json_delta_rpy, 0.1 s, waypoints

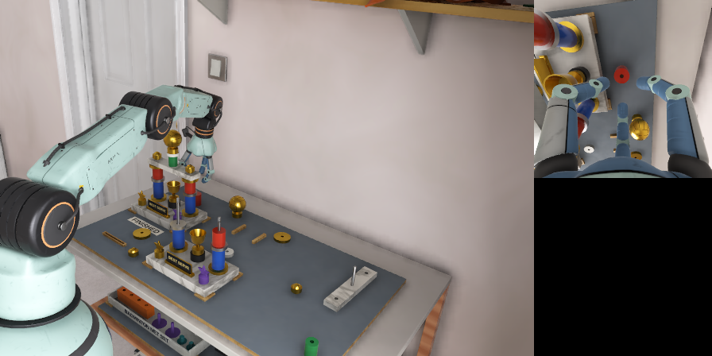R 654 271 125, 2 17 -98, 81 -58 -9, 45, tips 0 -30 146, 27 15 147, -27 15 147. Base. Camera -351 -727 754, 74 53 -41, 60 -80 6

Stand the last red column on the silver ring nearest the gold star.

{"arm": {"position": {"x": -1.5, "y": 6.1, "z": -28.6}, "rotation": {"roll": 0.7, "pitch": 0.1, "yaw": -1.5}, "index": {"index_x": -0.8, "index_y": -0.6, "index_z": -0.1}, "middle": {"middle_x": -0.2, "middle_y": 0.0, "middle_z": 0.1}}, "base": {"forward": -0.1, "left": 0.4, "turn_left": 0.0}}
